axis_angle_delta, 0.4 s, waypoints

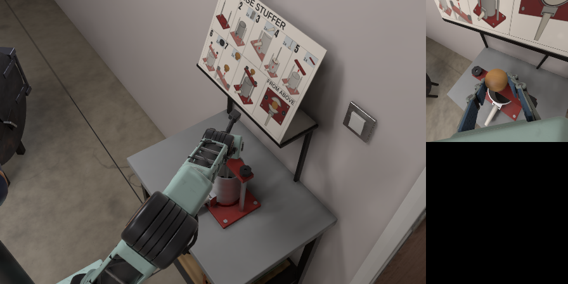R 552 238 270, 47 47 -75, 71 -71 0, 51. Base. Camera 62 -400 1224, 37 53 -76, 83 -56 1

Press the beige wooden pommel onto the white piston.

position: -0.1 -0.2 1.3; rotation: -0.55 0.83 0.03 1.4; gripper: 4.2
base: 0.0 0.0 0.0
